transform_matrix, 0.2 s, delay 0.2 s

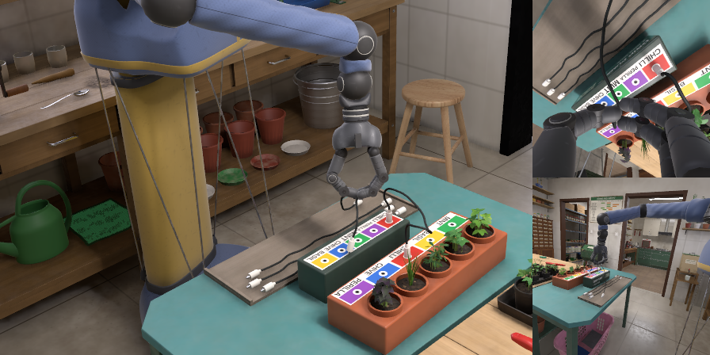R 807 -420 963, 16 -26 -95, 86 51 0, 0, tips 0 -11 160, 15 7 161, -15 5 160. Base. Camera 1501 -1842 1878, -49 73 -47, 85 52 -7
matrix: -0.483 0.861 0.157 0.807 0.820 0.508 -0.264 -0.420 -0.307 0.001 -0.952 0.963; gripper: 0.000; thumb: 0.000 -0.011 0.160; index: 0.015 0.007 0.161; middle: -0.015 0.005 0.160
base: 0.000 0.000 0.000

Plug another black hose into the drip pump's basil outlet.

matrix: -0.484 0.861 0.153 0.808 0.819 0.508 -0.266 -0.421 -0.307 -0.003 -0.952 0.961; thumb: 0.000 -0.003 0.155; index: 0.015 0.000 0.157; middle: -0.015 0.000 0.158
